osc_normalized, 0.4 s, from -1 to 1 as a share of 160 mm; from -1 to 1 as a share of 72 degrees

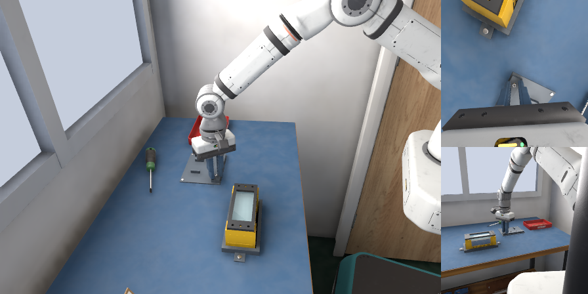R 652 217 828, -1 -1 -100, 66 75 -1, 15. Camera 318 852 1371, 38 -76 -54, -90 -43 -3

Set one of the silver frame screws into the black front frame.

[0.001, 0.000, 0.002, 0.002, -0.003, 0.000, 0.99]
